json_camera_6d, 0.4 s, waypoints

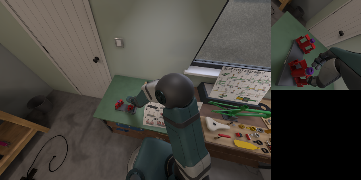R -28 119 817, 19 43 88, -75 -52 41, 30, tips 15 24 125, 24 69 125, 7 70 125. Base. Head 25 52. Camera 858, 0 -62 -79
{"arm": {"position": [-0.028, 0.119, 0.817], "rotation": [-0.636, 0.740, -0.221, -0.748, -0.520, 0.413], "gripper": 0.030, "thumb": [0.015, 0.024, 0.125], "index": [0.024, 0.069, 0.125], "middle": [0.007, 0.070, 0.125]}, "base": [0.000, 0.000, 0.000], "head": [0.436, 0.908]}

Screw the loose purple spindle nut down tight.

{"arm": {"position": [-0.022, 0.117, 0.813], "rotation": [-0.417, 0.899, -0.135, -0.871, -0.354, 0.340], "gripper": 0.030, "thumb": [0.015, 0.024, 0.125], "index": [0.024, 0.070, 0.126], "middle": [0.007, 0.069, 0.125]}, "base": [0.000, 0.000, 0.000], "head": [0.435, 0.908]}
